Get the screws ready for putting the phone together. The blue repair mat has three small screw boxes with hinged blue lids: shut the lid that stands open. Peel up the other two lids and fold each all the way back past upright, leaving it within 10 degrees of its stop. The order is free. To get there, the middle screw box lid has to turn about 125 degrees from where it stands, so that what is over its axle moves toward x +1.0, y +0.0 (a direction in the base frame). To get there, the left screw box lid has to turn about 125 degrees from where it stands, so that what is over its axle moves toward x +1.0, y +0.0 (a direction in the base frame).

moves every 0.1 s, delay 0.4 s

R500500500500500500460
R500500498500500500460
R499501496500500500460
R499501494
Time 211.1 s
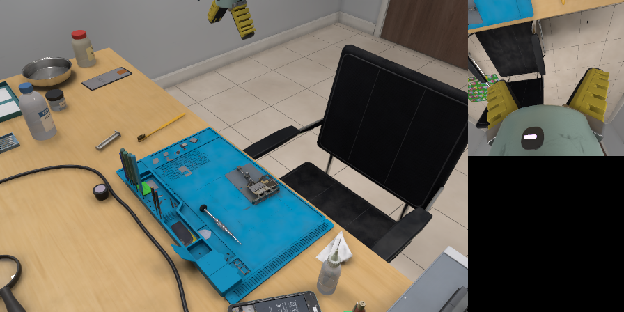C542 R497593477499600500436500577087e537547471

R496500494500499501460e500499506
R494498494500499503460e501494521
R499499493499500501460e501488532
R505500492498501499460e500487527
R503500493499501499460e498491516
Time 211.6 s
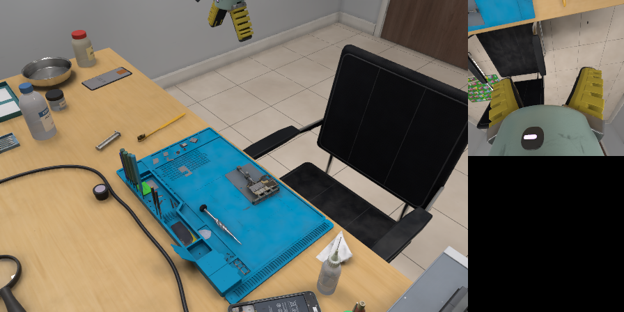C542 R496594474499600500436499577072e537547472

R500500493499501500460e496495509
R497499485499500501461e491492512
R497498472498500501500e482488514
R496498463497500501500e477492506
R495497456496500502500e472497497
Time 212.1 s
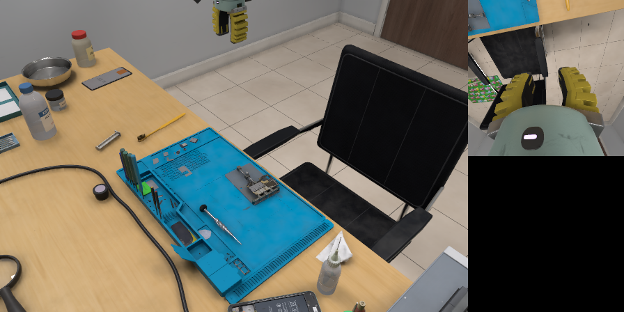C542 R497594471499600499436500577031e537542483

R495496451496500502500e466498491
R495494449496501502500e461496486
R495493449496501502500e462496479
R495492450496500502500e465497473
R494490450496500502500e469497468
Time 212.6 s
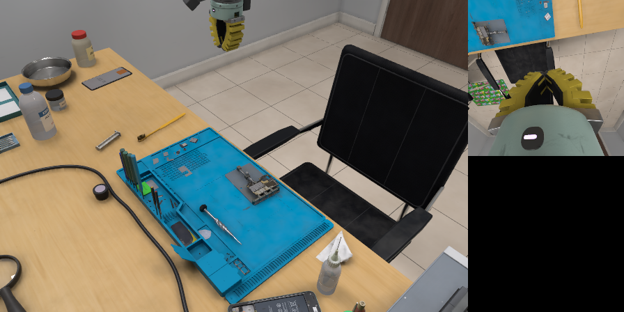C542 R495592450496600494436502577000e523539485

R495489450496500502500e472495464
R495488449496500502500e477495461
R496487451496501502500
R496485451496501502500
R496484452496500502500
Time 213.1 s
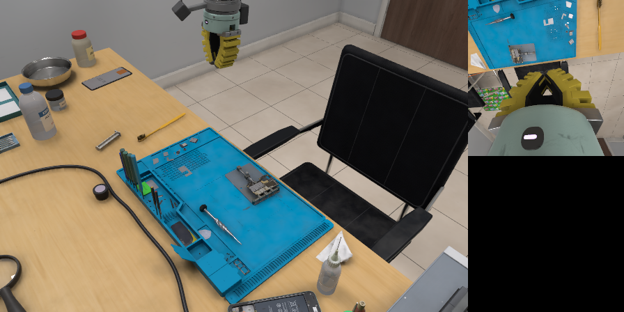C542 R492588425493599488437505577000e507537473

R495482452496500502500
R496480453496500502500
R495479453496500502500
R495478454496500502500
R495477455497500502500
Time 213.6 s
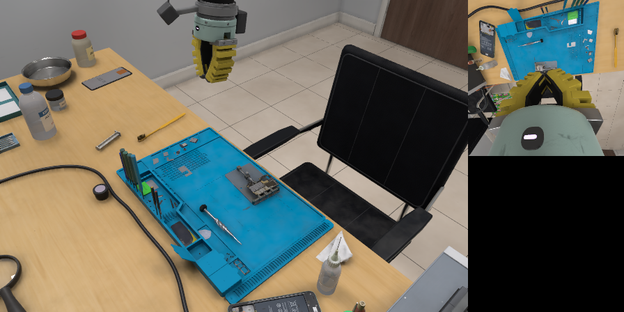C542 R490581398490598481437509577000e499536450

R496475456496500503500
R495474458496500503500
R495477466497500502500
R497481474497500502500
R498490487
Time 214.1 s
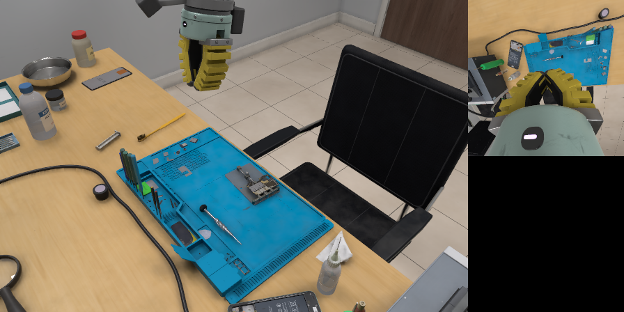C542 R488569372488596474437512577000e499529427

R498496496
hold
hold
hold
hold
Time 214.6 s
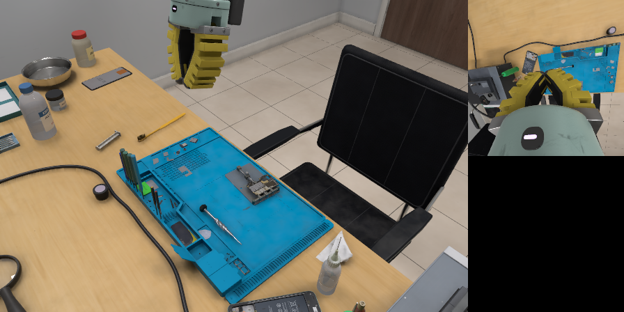C542 R487559358485594470437514576000e502521412

hold
R499500500
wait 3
R500501500
R500504500e500502501
R500508500e499506501
R500512500e499512500
R501516501e500516500
R500519500e500520500
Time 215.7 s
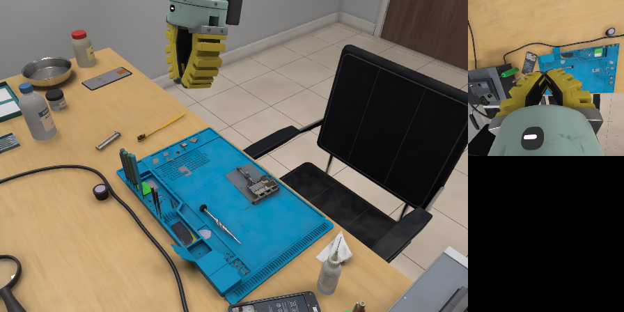C542 R486560358485594470437514576000e502522412

R500523500e501523499
R500526500e501525500
R500528500e502525501
R500522500e501520500
R500520500e500519500
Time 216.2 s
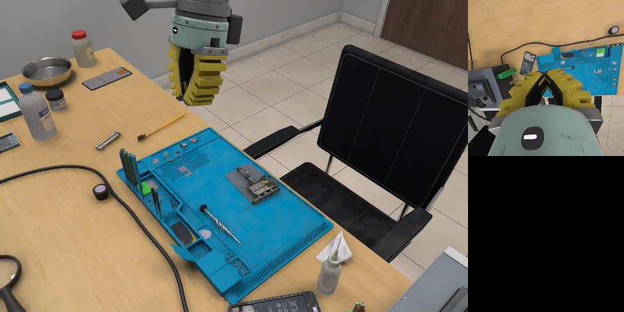C542 R486568358485594470437514576000e501531412

R500520500e500521500
R500521500e500522500
R500519500e500521500
R500520500e500520500
R500520500e500520500
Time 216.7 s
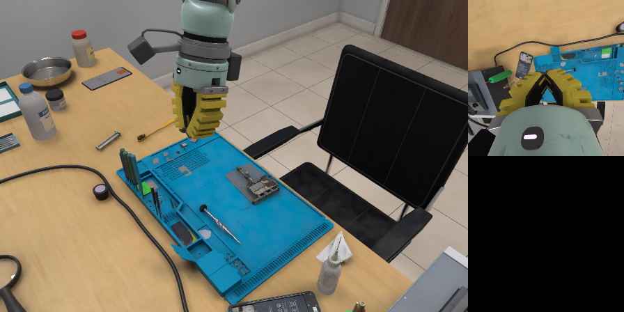C542 R486582358485594470437514576000e502543413

R500519500e500520500
R500520500e500520500
R500523501e500521500
R500523501e500522500
R500522500e501523499
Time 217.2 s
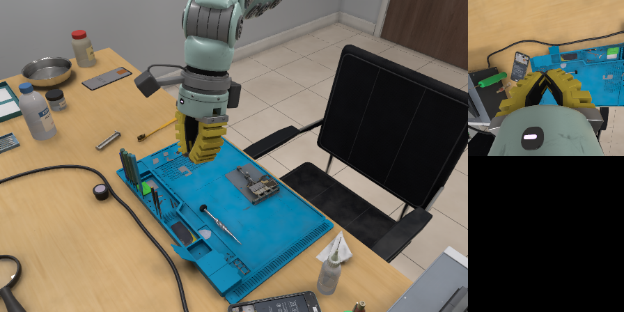C542 R486593358485594470437514576000e502555412

R500521499e501523499
R500520500e501521499
R500518500e500518500
R500519500e500519500
R500519500e500519500
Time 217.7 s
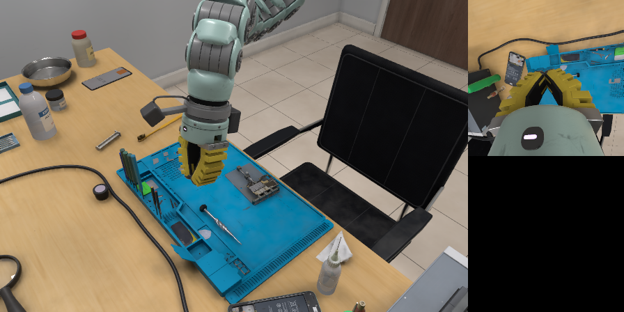C542 R486604358485594470437514576000e502564413

R500519500e500519500
R500519500e500519500
R500519500e500519500
R500518500e500519500
R500518500e500519500
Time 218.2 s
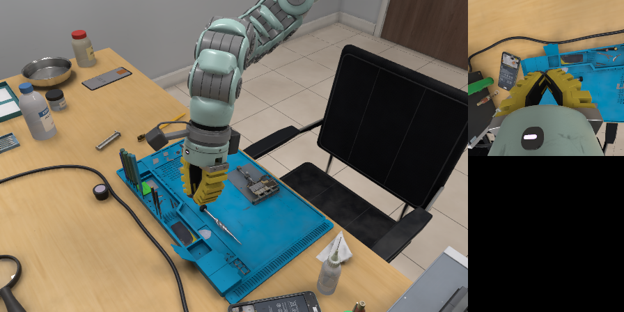C542 R486614358485594470437514576000e502575413

R500518500e500518500
R500518500e500517500
R500515500e499516500
R500511500e499514499
R500507500e499510500
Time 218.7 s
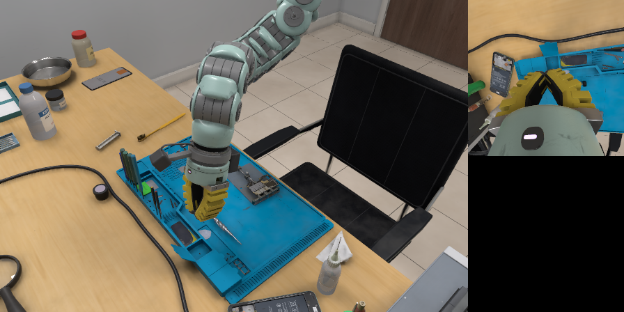C542 R486626358485594470437514576000e502587413

Re500503499
hold
hold
hold
hold
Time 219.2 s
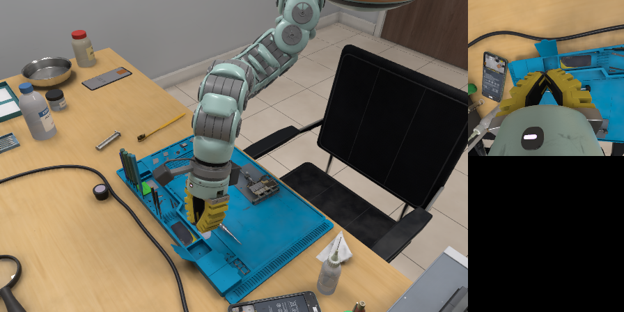C542 R487632358485594470437514576000e501593412

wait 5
R491500489496501505500
R482500479492502510500
R478500476491502511500
R476501478492502510500
R477503481493501509500
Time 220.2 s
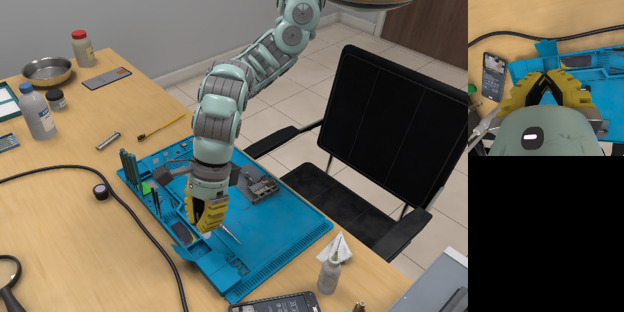C542 R486632357484594469437514576000e501593412

R481505485495501507500
R489510492497500504500
R497513498
R504508504501500499500
R510502508504499496500
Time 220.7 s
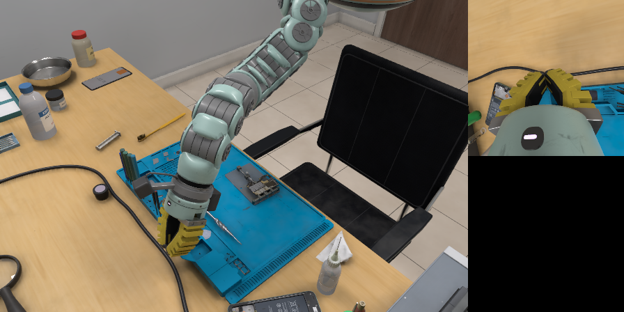C542 R473633344467584457437514577000e506593405

R514499511506499493500
R518502515508498490500
R520509517509498489500
R520514516509498489500
R517518513508499490500
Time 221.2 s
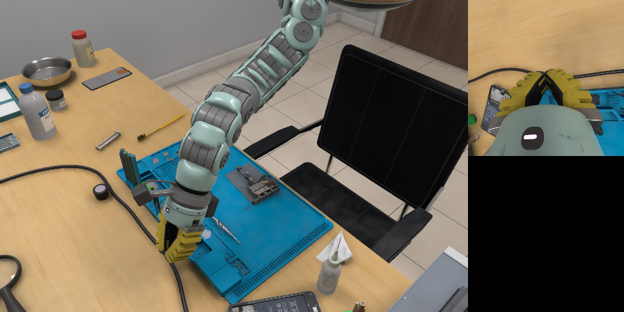C542 R476636347471587460437514576000e506594406

R513519510506499492500
R508517507504499495500
R504514504
R502508501
hold
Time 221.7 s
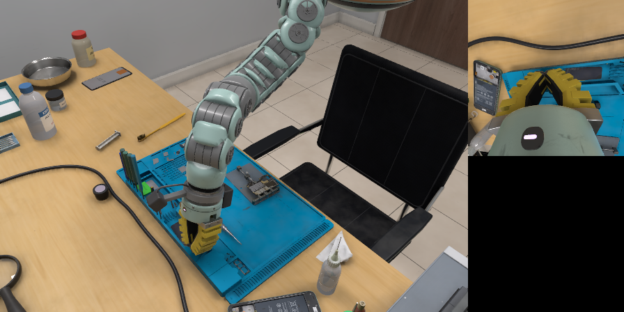C542 R484642354487595472437514576000e505595407

hold
R507497500502500497500
R514492500504499495500
R528494497506498491500
R536499496508498490500
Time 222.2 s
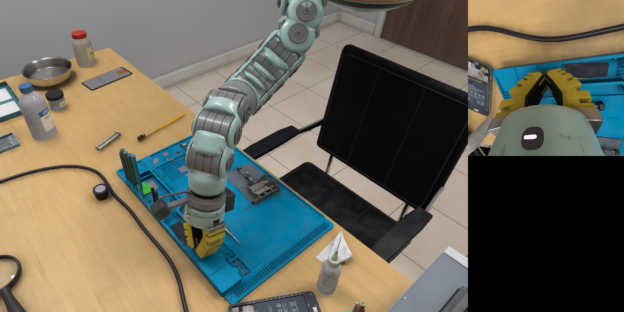C542 R486646355490596474437513576000e505597407

R530504499507499492500
R518508502504499495500
R507511503502500497500
R501510500
R497506496
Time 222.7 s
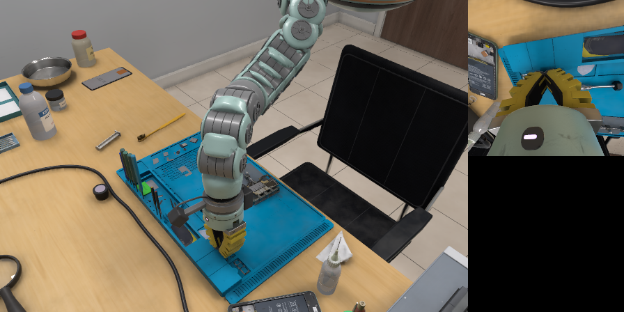C542 R499645354504599485437514576000e509594401

R494502495
R496501497
hold
hold
hold
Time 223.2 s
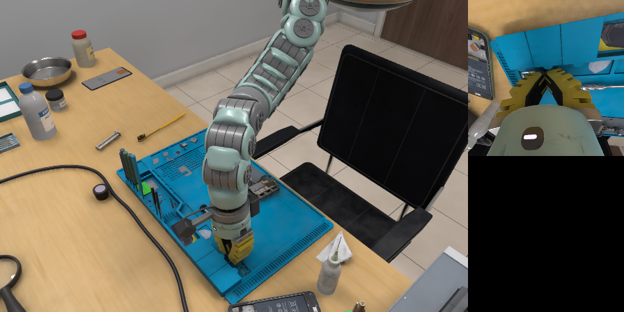C542 R500649354507599487437514576000e510594399

hold
R498496499
R497492498
R496487497498500502500
R493484495497500504500
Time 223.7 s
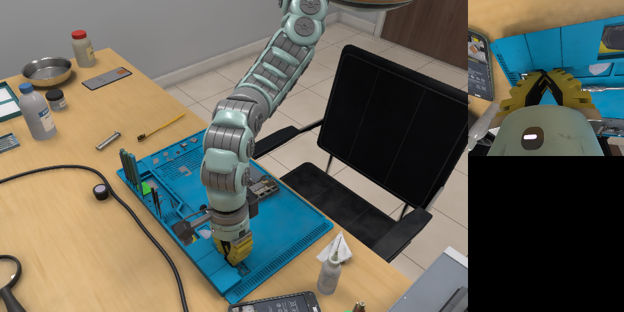C542 R500649354507599487437514576000e510594399

R490484492495501506500
R486485489493502508500
R484488488493502509500
R484492487493501509500
R484496487493501509500
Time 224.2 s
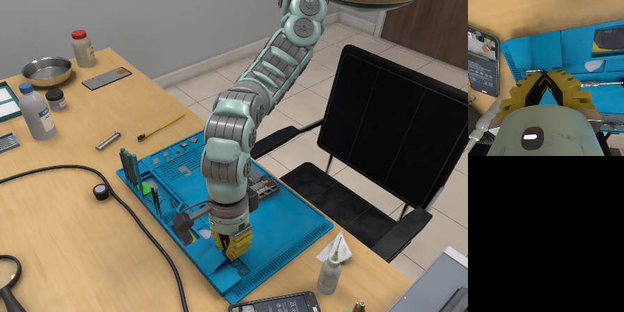C542 R499644353503599485437514576000e510593399

R484500487493502509500
R487502489494501508500e506500500
R490502491494500506500
R494501495
R498500498
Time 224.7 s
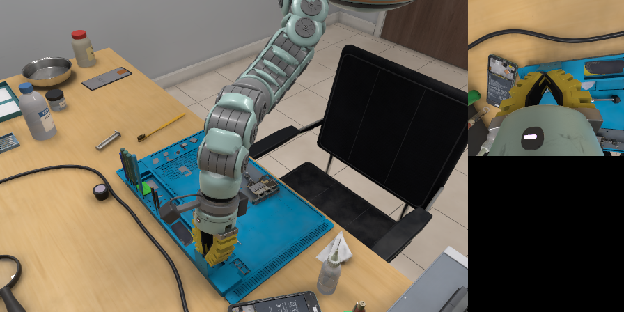C542 R490639346486595472437513576000e510592399

R500500499499500501500
hold
R500499499500500500500
R501499500
R508498504502499497500
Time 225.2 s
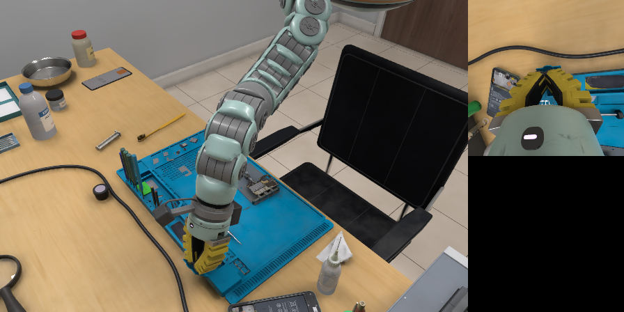C542 R486640343480592466437514576000e512592399

R517498508505499494500
R526502507508499491500
R533507505510498488500
R533511503510498487500
R528514504510498488500
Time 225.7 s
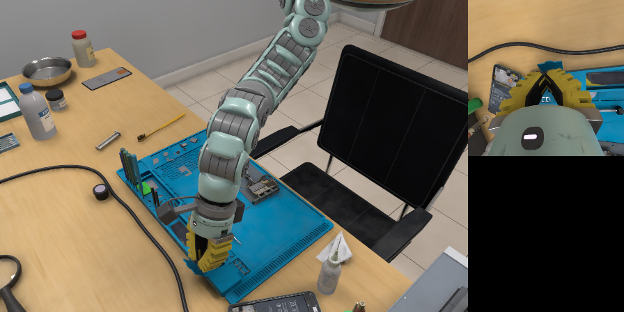C542 R489639344482593468437514576000e512592399

R522513504508498491500
R515511504505499495500
R508510502
R502510501
R496507498
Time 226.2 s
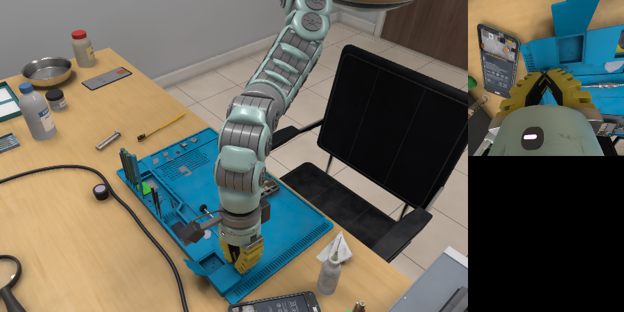C542 R504645346503599484437514576000e516589394

R493503495
R495500496
hold
R498499499499500500500
hold
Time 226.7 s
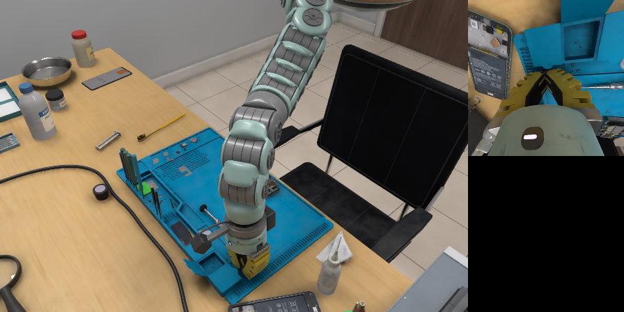C542 R506649347506599487437514576000e517589391

hold
hold
R498496498
R498492498e501494499
R496488497499500502500
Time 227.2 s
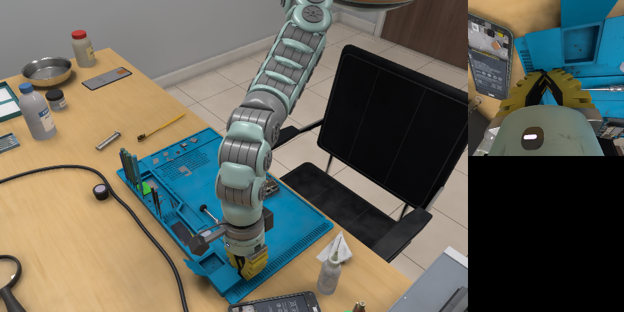C542 R506649346506599487437514576000e517587390

R494485495497501504500
R490484492495501506500
R486485489493501508500
R484487487492502509500
R484491487492502509500
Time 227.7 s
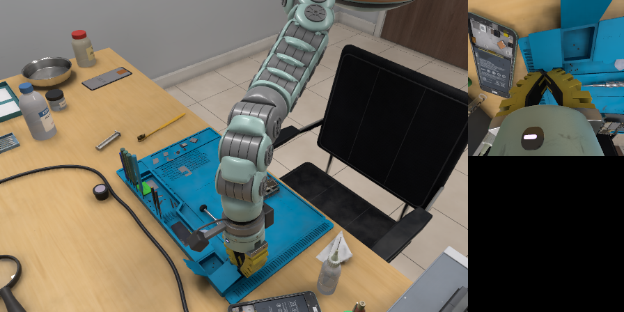C542 R505645346504599486437513576000e517586391

R485496487493501509500
R485500487493501509500
R487502489494501507500
R489502491495501506500
R493501495
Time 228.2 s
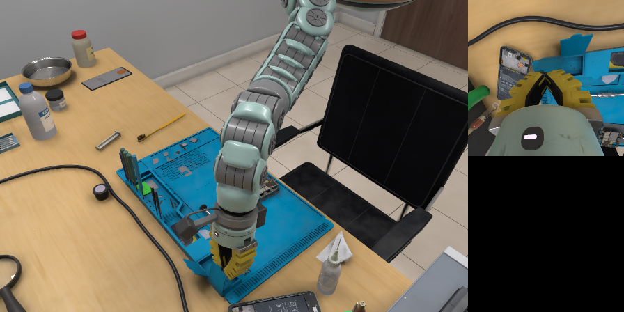C542 R498639340489596474437514576000e518586392

hold
R500500499
hold
hold
R503495504499500501500
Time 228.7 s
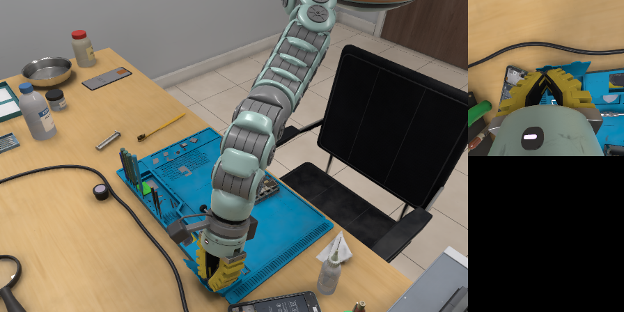C542 R493640335480592467437514576000e519586390

R508489510498501501540
R511486517498501502540e497513525
R513482518498500502540e495504526
R513478517498500502540e491498525
R512478518498501502540
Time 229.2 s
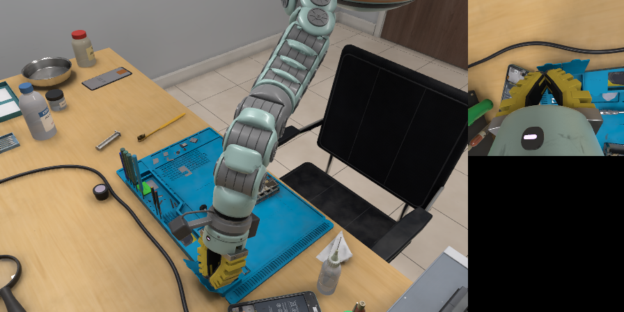C542 R494637337478591466437514577000e518589395

R512479519499501502540
R511479520499501502540
R508481517499501502540
R505486513500500501540
R502491507500500500538
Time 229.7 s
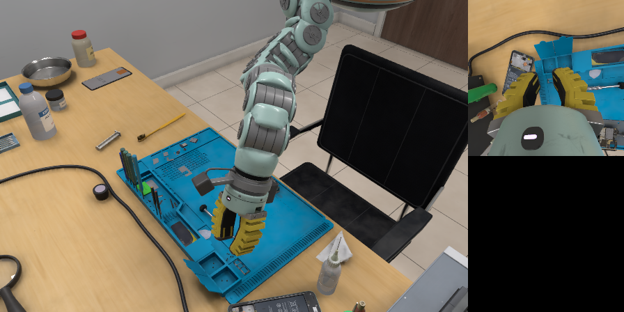C542 R501626348474589462437514576031e513589407

hold
hold
hold
hold
hold
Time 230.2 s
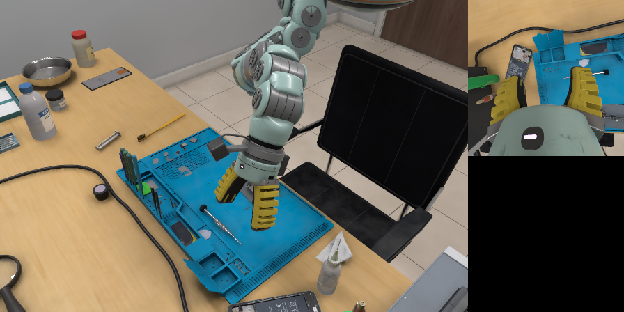C542 R504619354472587460437514576070e510587412

hold
R501499499
hold
hold
hold
hold
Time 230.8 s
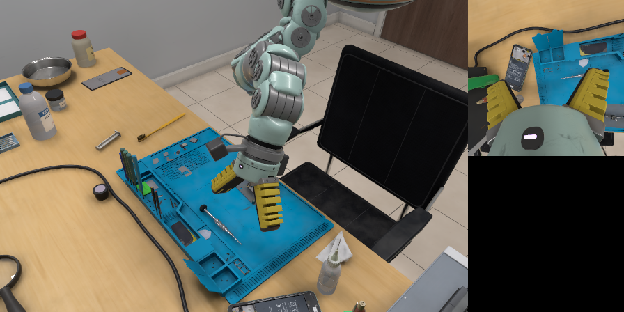C542 R504619354472588461437514576087e510587411

hold
hold
hold
hold
hold
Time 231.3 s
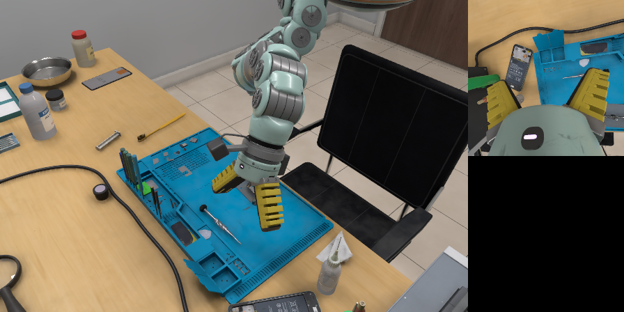C542 R504619353472588461437514576087e510587411

hold
hold
hold
hold
hold
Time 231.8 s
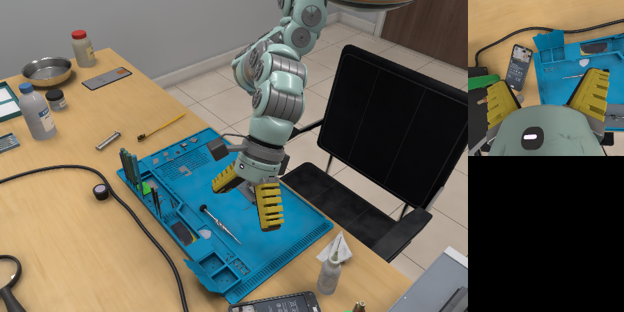C542 R504619353472588461437514576087e510587411

done
